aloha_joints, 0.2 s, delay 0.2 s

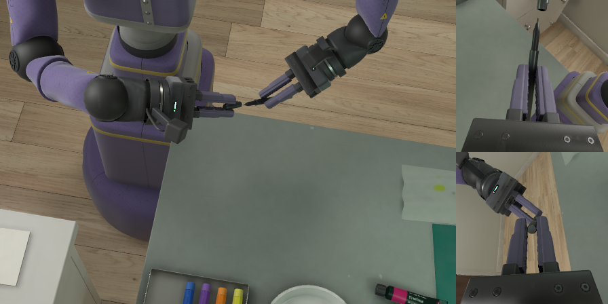R joints 46 -3 -45 98 -99 67 6, 287 195 204, -25 94 -25, 71 0 -71, 10. L joints 6 131 -65 128 41 54 -152, 234 258 159, 51 -73 -46, -77 -62 14, 8. Torso joints 293. Camera 790 234 1076, -44 -3 -90, -16 99 5
[0.101, 2.280, -1.137, 2.226, 0.709, 0.939, -2.657, 0.11, 0.800, -0.059, -0.778, 1.711, -1.728, 1.170, 0.109, 0.14, 0.293]

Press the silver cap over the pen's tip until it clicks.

[0.101, 2.280, -1.138, 2.226, 0.709, 0.939, -2.657, 0.00, 0.793, -0.066, -0.790, 1.704, -1.739, 1.159, 0.103, 0.00, 0.293]
